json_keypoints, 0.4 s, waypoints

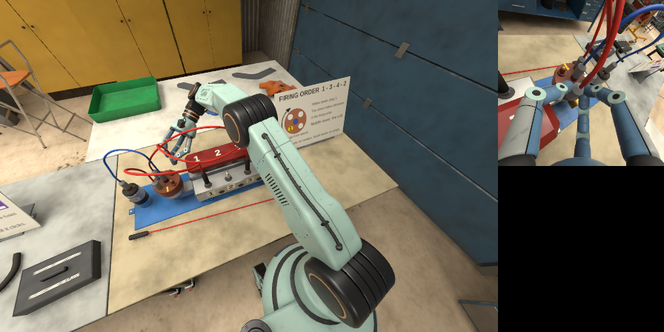R 503 325 211, -57 66 -48, 76 65 -1, 12, tips 0 -22 147, 8 8 146, -4 8 143. Base. Head -20 55. Camera 38 185 697, 54 -20 -82, -34 -94 0
{"arm": {"points": [572.2, 245.5, 268.5, 491.2, 314.4, 210.8, 515.2, 335.2, 210.5], "thumb": [0.0, -22.2, 147.5], "index": [7.8, 7.8, 145.8], "middle": [-3.6, 7.7, 143.0]}, "base": [0.0, 0.0, 0.000], "head": [-0.348, 0.959]}

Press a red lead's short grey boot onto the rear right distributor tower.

{"arm": {"points": [554.5, 263.1, 270.8, 483.4, 338.1, 209.1, 499.2, 350.3, 208.9], "thumb": [0.0, 1.3, 136.4], "index": [-6.5, -4.1, 135.0], "middle": [8.5, -9.5, 130.0]}, "base": [-0.2, 0.1, 0.000]}
